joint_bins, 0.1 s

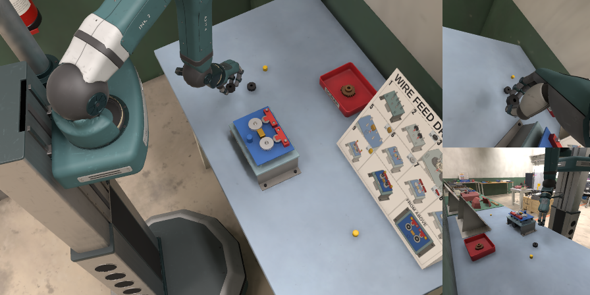R joints -41 67 125 -50 0, 363 281 960, 2 2 -100, 76 65 3, 22, tips 15 29 124, 24 65 125, 6 67 125. Torso joints 937. Base. Camera 315 -617 2138, -1 51 -86, 98 -18 -12

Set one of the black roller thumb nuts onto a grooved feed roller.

137 120 137 127 127 20 128 128 128 128 128 128 128 128 128 128 128 128 128
